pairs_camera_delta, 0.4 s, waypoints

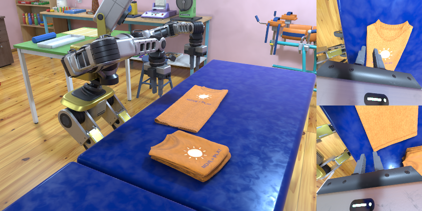R -3 -62 1255, 1 90 43, 78 26 -57, 22. L 193 -202 1543, 1 91 42, 78 26 -57, 22. Base. Camera 615, -1 -90 -43

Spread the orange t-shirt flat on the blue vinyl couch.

R: position x=+2 y=+0 z=+2 rotation rx=+0.0 ry=+0.9 rz=+0.4 grip=+28 | L: position x=+2 y=+2 z=-4 rotation rx=+0.0 ry=+1.4 rz=+0.6 grip=+28 | base forward=+0 left=+0 turn_left=+0.0
